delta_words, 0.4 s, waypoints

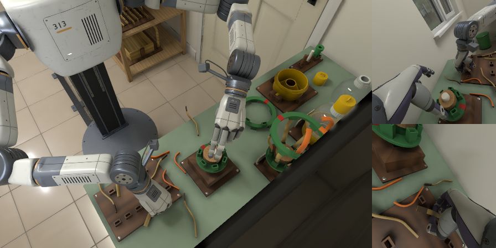R -94 805 226, -21 97 10, 83 23 -50, 6, tips 17 28 106, 19 54 108, 6 43 74, -10 40 66, -21 39 59. L 88 638 347, -16 94 -30, 20 33 92, 96, tips 15 12 123, 24 -106 124, 6 -106 125, -10 -40 66, -22 -39 60. Base. Camera 812, 0 85 53, 100 0 0

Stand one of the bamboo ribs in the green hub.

R right 0 close 6t501506498i501496497m500500495r500500496l501500497 L right 0t500500500i500500500m500500500r500500500l499500501 B500500500
